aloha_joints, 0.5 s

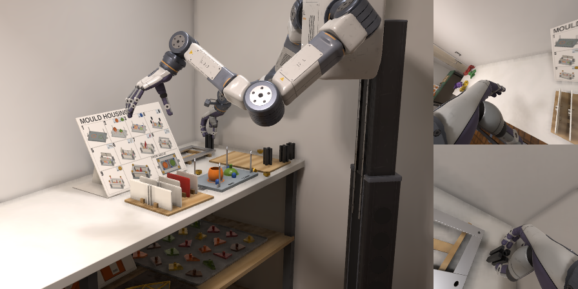R joints 4 41 37 41 29 -37 3, 337 -790 69, 0 0 -100, 55 -84 0, 40, tips 15 19 124, 24 74 125, 6 74 125, -10 40 66, -21 39 60. L joints 48 11 -45 92 15 -92 45, 623 37 341, 0 0 -100, -100 0 0, 96, tips 15 12 123, 21 -106 124, 4 -106 125, -13 -107 122, -28 -104 102. Torso joints 916. Base. Camera 662 1712 666, -14 -96 -25, -99 14 0
[0.840, 0.185, -0.787, 1.604, 0.267, -1.612, 0.779, 1.00, 0.015, 0.012, 0.123, 0.021, -0.106, 0.124, 0.004, -0.106, 0.125, -0.013, -0.107, 0.122, -0.028, -0.104, 0.102, 0.066, 0.712, 0.641, 0.722, 0.501, -0.644, 0.045, 0.42, 0.015, 0.019, 0.124, 0.024, 0.074, 0.125, 0.006, 0.074, 0.125, -0.010, 0.040, 0.066, -0.021, 0.039, 0.060, 0.916, 0.000, 0.000, 0.000]

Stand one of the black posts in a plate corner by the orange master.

[0.840, 0.184, -0.787, 1.603, 0.267, -1.611, 0.779, 1.00, 0.015, 0.012, 0.123, 0.021, -0.106, 0.124, 0.004, -0.106, 0.125, -0.013, -0.107, 0.122, -0.028, -0.104, 0.102, 0.083, 0.714, 0.633, 0.685, 0.507, -0.620, 0.030, 0.24, 0.015, 0.027, 0.124, 0.024, 0.065, 0.125, 0.006, 0.064, 0.125, -0.010, 0.040, 0.066, -0.021, 0.039, 0.059, 0.916, 0.000, 0.000, 0.000]
